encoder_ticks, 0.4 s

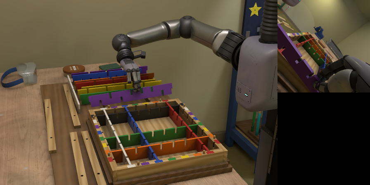R joints 121 81 53 97 -27 -75 -88, 411 -239 111, 0 37 -93, 0 93 37, 1, tips 13 32 104, 19 46 105, 7 45 106, -8 34 49. Torso joints 759. Base. Camera 754 945 636, -26 -88 -40, -96 29 0
3426,2974,2653,3147,1738,1193,1044,1,13,32,104,19,46,105,7,45,106,-8,34,49,759,0,0,2048

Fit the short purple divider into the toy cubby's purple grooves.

3458,2973,2668,3162,1724,1183,1093,0,14,52,96,18,38,102,5,35,100,-8,33,50,759,0,0,2048
